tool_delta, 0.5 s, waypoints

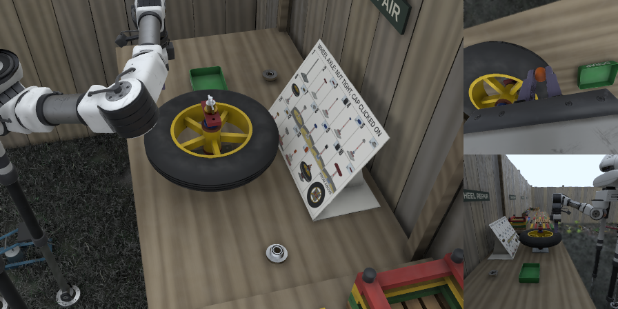R -190 810 1066, 0 100 0, -23 0 97, 19. Base. Camera 1823, 0 71 70, 100 -1 0

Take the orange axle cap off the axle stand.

R540552633500500500481 B500500500
